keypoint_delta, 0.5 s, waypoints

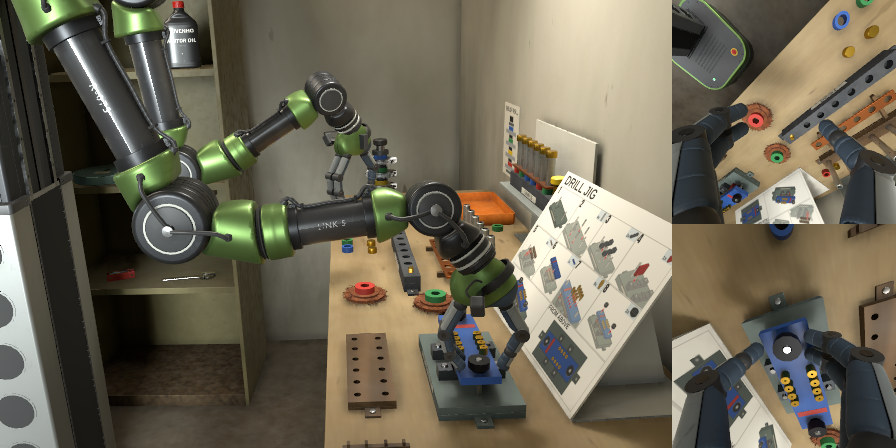R 190 448 796, 1 100 0, -97 0 22, 44, tips 0 -31 145, 12 30 146, -12 30 147. L 28 330 1337, 0 100 0, 75 0 66, 78, tips 0 48 146, 12 -47 147, -12 -47 147. Base. Camera 531, -1 29 96, 100 4 0

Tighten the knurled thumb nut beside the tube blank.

R500500500491501501509501498t500505500i500496500m500494499 L500500501500500498499500500t500500500m500500500 B500500500
